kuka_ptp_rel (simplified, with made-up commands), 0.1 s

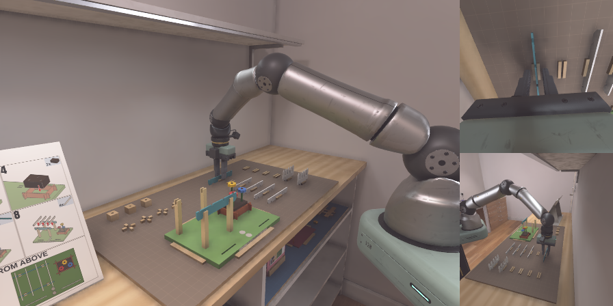R joints 39 62 -35 68 35 60 62, 400 -547 831, 0 0 -100, -67 74 0, 22. Torso joints 502. Base. Camera 521 447 1202, -15 -95 -27, -99 15 0

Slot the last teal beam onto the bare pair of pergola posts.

PTP_REL {A1 0.10, A2 0.01, A3 0.03, A4 -0.02, A5 0.02, A6 0.01, A7 -0.08}
GRIP(0.0)
